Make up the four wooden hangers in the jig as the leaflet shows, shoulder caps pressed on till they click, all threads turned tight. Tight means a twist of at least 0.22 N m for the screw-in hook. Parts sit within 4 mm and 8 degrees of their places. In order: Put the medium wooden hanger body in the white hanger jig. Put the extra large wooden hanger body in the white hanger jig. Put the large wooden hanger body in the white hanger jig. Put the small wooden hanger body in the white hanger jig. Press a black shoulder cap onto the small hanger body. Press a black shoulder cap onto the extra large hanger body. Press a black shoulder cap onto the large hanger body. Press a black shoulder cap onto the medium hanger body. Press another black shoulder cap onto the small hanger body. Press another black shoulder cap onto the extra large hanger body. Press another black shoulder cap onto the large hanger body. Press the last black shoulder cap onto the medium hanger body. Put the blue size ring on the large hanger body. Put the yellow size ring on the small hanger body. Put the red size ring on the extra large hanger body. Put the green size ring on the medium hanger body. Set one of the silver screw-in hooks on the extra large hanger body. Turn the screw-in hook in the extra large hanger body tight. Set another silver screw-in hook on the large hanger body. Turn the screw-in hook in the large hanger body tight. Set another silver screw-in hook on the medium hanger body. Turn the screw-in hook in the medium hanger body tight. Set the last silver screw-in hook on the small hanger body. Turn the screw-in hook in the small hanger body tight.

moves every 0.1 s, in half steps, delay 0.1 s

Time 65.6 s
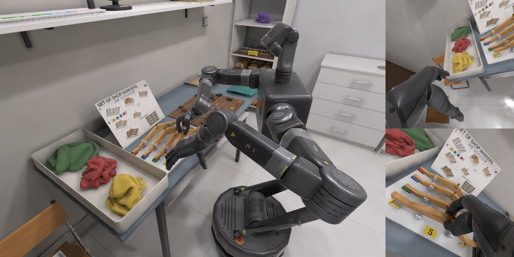C534 R482668484500600500417500555009t515535624i524559625m507558626r490542556l478542551e520611547 L489627380500600500598500483096t515512623i521394624m504394625r487393622l472396602e570595324

hold
R505496504
hold
hold
hold
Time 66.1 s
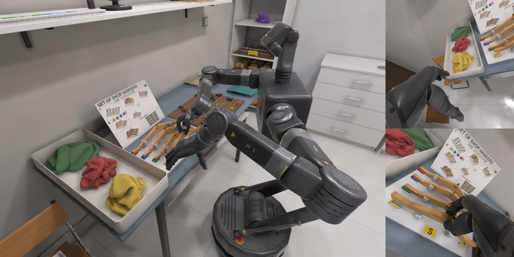C534 R482668484500600500417500555009t515535624i524559625m507558626r490542556l478542551e520611547 L489627380500600500598500483096t515512623i521394624m504394625r487393622l472396602e570595324

R501500502
R501504502501500502500
R501510502502498503500
R501510502
R501510502
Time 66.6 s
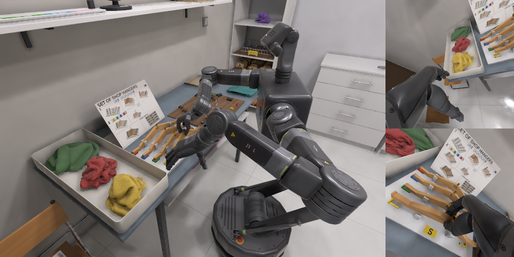C534 R482669484499600501416499555009t515535624i524559625m507558626r490542556l478542551e520611547 L489627380500600500598500483096t515512623i521394624m504394625r487393622l472396602e570595324

R501510502
R501510502
R501508502
R501508502
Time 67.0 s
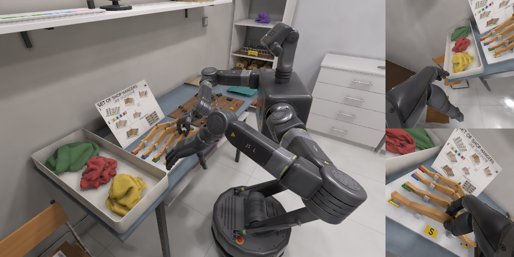C534 R482671484499600501416498554009t515535624i524559625m507558626r490542556l478542551e520613547 L489627380500600500598500483096t515512623i521394624m504394625r487393622l472396602e570595324

R501508502
R501510502
R501510502
R503508501
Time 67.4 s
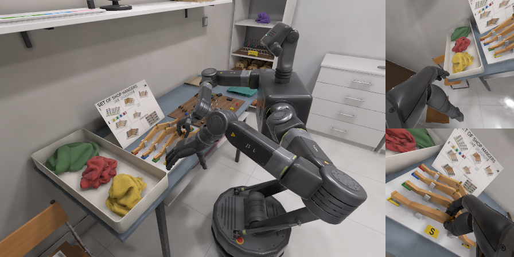C534 R482674484499600501416498554009t515535624i524559625m507558626r490542556l478542551e520614547 L489627380500600500598500483096t515512623i521394624m504394625r487393622l472396602e570595324

R503508501
R501508502
R501510502
R501510502t500518494i499491497r499501499
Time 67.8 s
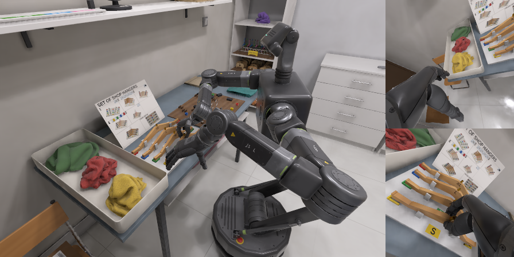C534 R482676484498600501416498554009t515535624i524559625m507558626r490542556l478542551e520616547 L489627380500600500598500483096t515512623i521394624m504394625r487393622l472396602e570595324

R501510502
R501510502
R502508503
R501496502
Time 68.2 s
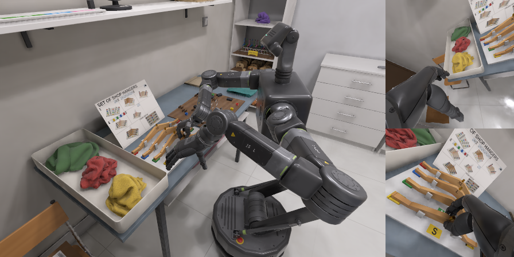C534 R482678484498600501416498554009t515534624i524558625m507558625r489543556l478542551e520617546 L489627380500600500598500483096t515512623i521394624m504394625r487393622l472396602e570595324

hold
hold
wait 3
R502498503
R503498505
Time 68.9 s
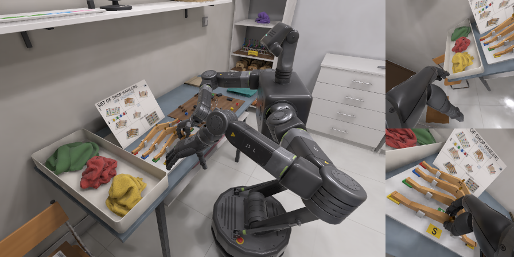C534 R482678484499600501416498554009t515534625i524558625m507558625r489543555l478542551e521617546 L489627380500600500598500483096t515512623i521394624m504394625r487393622l472396602e570595324

R505500507
R503502505
R503504505
R503502505500500500500
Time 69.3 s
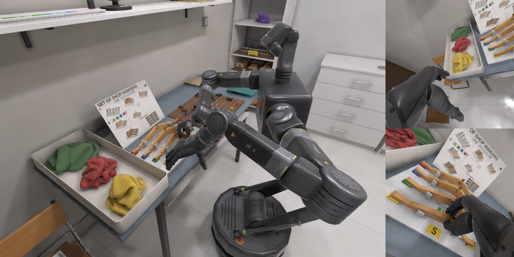C534 R482678484498600501416498554009t515534625i524558625m507558625r489543556l478542551e521617547 L489627380500600500598500483096t515512623i521394624m504394625r487393622l472396602e570595324

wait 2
R502498503500500500500t500510497i499496498m499495498
R503498505t499500500i500499500m500499500
Rt500499500i500501500m500501500
Rt500498500i500501500m500502500
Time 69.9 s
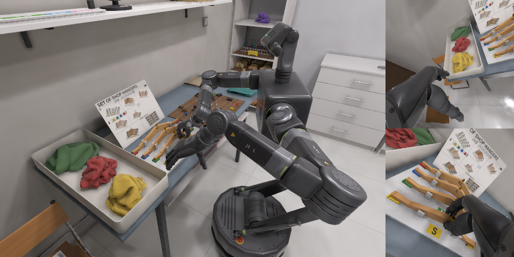C534 R482678484498600500416498554010t516534625i524559625m507559626r489543555l478542551e521617547 L489627380500600500598500483096t515512623i521394624m504394625r487393622l472396602e570595324

Rt500499500i500502500
Rt500498500i500503500m500503500
Rt500494500i500507500m500507500r500499504l501498503
Ri499506500r500499503l500499503
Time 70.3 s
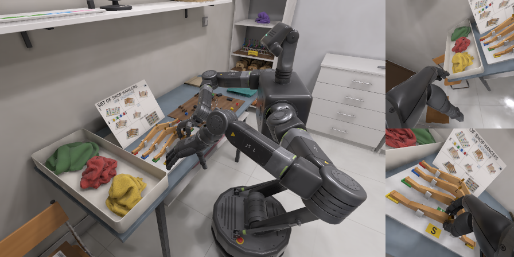C534 R482678485498600501416498554015t515531625i525561626m507561626r489543555l478542551e521617547 L489627380500600500598500483096t515512623i521394624m504394625r487393622l472396602e570595324

Rr500498507l501497504
Rr500499504l501499505
R501496502l500500503
R503478501t500495500i500505500m500505500r500500502l500500503
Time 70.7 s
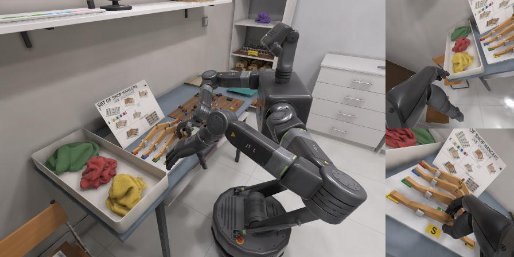C534 R482678485498600501416498554026t515526625i524567626m507567626r490541562l479539556e521617547 L489627380500600500598500483096t515512623i521394624m504394625r487393622l472396602e570595324

R502456503500496500500
R502436511500484500500r500500502
R504428519500472500500r500500502l501500501
R510442542500464500500l501500501e533454569
